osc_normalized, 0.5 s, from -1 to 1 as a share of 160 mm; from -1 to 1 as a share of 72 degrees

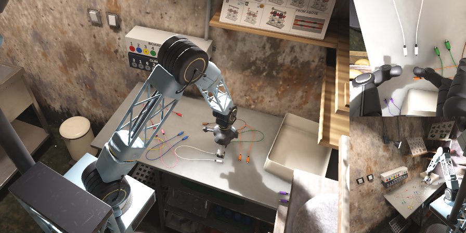R 610 -225 100, 5 -7 -100, 98 19 4, 25, tips 0 -25 157, 30 125 157, 0 23 160, -30 125 157. Base. Camera -249 -486 1239, 59 37 -72, 52 -85 -2

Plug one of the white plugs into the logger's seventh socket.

[0.001, -0.001, -0.032, -0.002, 0.001, 0.003, 0.67, 0.000, 0.000, 0.000, 0.000, 0.000, 0.000, 0.000, 0.000, 0.000, 0.000, 0.000, 0.000, 0.000, 0.000, 0.000]
